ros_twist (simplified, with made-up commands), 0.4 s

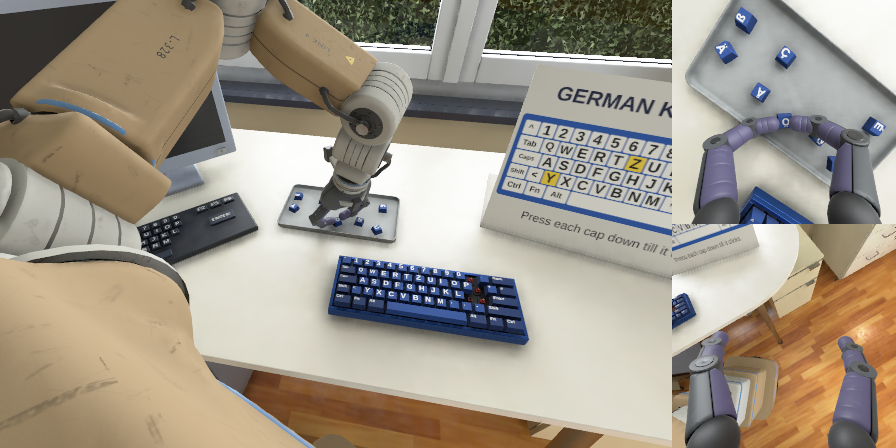R 317 -384 280, 60 13 -79, 8 -99 -11, 126, tips 0 -74 146, 0 74 147. L 401 393 11, 10 33 -94, 96 -27 0, 10, tips 0 13 130, 0 -13 131. Base. Head 46 46. Camera 81 58 480, 48 50 -72, 72 -69 0

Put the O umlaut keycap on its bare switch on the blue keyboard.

right_twist: {linear: {x: 0.000, y: 0.000, z: 0.000}, angular: {x: 0.00, y: 0.00, z: 0.00}}
right_gripper: {position: 0.126}
right_thumb: {thumb_x: 0.000, thumb_y: 0.000, thumb_z: 0.000}
right_index: {index_x: 0.000, index_y: 0.000, index_z: 0.000}
left_twist: {linear: {x: 0.002, y: -0.037, z: 0.086}, angular: {x: -0.21, y: -0.12, z: 0.56}}
left_gripper: {position: 0.000}
left_thumb: {thumb_x: 0.000, thumb_y: 0.000, thumb_z: 0.000}
left_index: {index_x: 0.000, index_y: 0.000, index_z: 0.000}
cmd_vel: {linear: {x: 0.000, y: 0.000}, angular: {z: 0.000}}
head: {pan: 0.00, tilt: 0.00}
